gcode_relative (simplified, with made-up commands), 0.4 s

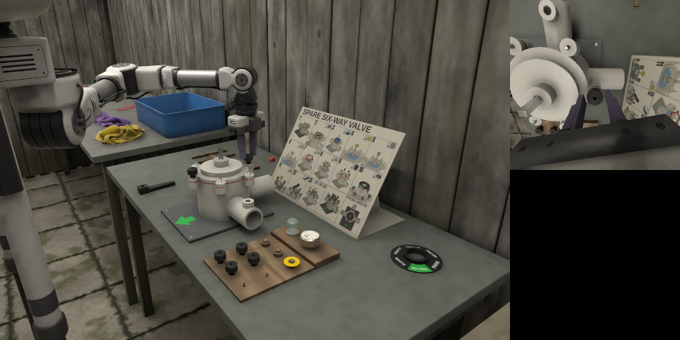R 745 -26 931, 0 0 -100, 99 11 0, 34. Base. Camera 50 -892 1310, 60 72 -37, 76 -65 -3

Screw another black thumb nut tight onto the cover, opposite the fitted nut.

G91 G1 X0.3 Y-0.2 Z0.3 A-0.1 B0.2 C47.6 S34.4
